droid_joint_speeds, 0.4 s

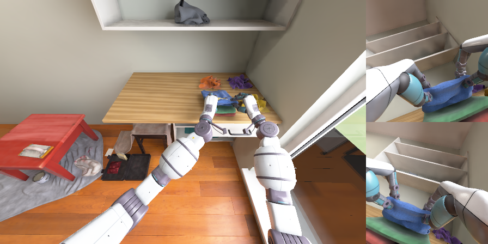R joints 40 17 9 99 91 -24 -59, 842 -314 903, 84 36 -40, 43 0 90, 2, tips 22 41 154, 30 63 155, 6 63 155. L joints 56 3 -45 92 -64 -33 84, 842 -187 904, 86 -30 -41, -43 -2 -90, 3, tips 21 -41 154, 31 -63 155, 7 -65 155. Torso joints 399. Base. Head 0 46. Camera 229 0 1351, 69 0 -72, 0 -100 0

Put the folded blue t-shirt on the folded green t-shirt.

[-0.06, -0.11, 0.10, -0.02, 0.26, -0.11, -0.34, 1.00, 0.000, 0.000, 0.000, 0.000, 0.000, 0.000, 0.000, 0.000, 0.000, -0.08, 0.00, 0.00, -0.02, -0.31, 0.05, 0.22, 1.00, 0.000, 0.000, 0.000, 0.000, 0.000, 0.000, 0.000, 0.000, 0.000, 0.000, 0.000, 0.000, 0.000, 0.00, 0.00]
